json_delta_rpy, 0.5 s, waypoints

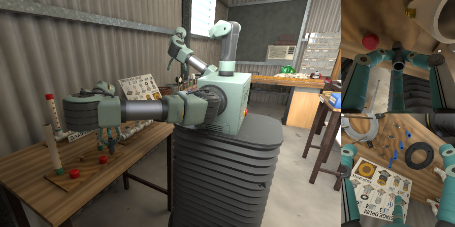R 463 -437 345, 0 0 -100, 0 100 0, 142, tips 0 -82 147, 71 41 147, -71 41 147. L 453 288 80, 0 0 -100, 78 -63 0, 15, tips 0 16 145, 13 -7 144, -14 -8 144. Base. Camera -128 761 482, 45 -82 -35, -87 -49 0

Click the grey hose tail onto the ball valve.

{"right": {"position": {"x": -0.1, "y": -0.9, "z": -0.3}, "rotation": {"roll": 0.0, "pitch": -0.1, "yaw": 0.0}}, "left": {"position": {"x": 25.9, "y": -168.0, "z": 108.9}, "rotation": {"roll": 0.0, "pitch": 0.0, "yaw": -0.1}, "grip": 0.00, "thumb": {"thumb_x": 0.0, "thumb_y": -19.4, "thumb_z": -10.6}, "index": {"index_x": -25.0, "index_y": 11.0, "index_z": -16.0}, "middle": {"middle_x": 25.3, "middle_y": 14.8, "middle_z": -17.6}}, "base": {"forward": -0.2, "left": 0.1, "turn_left": 0.0}}
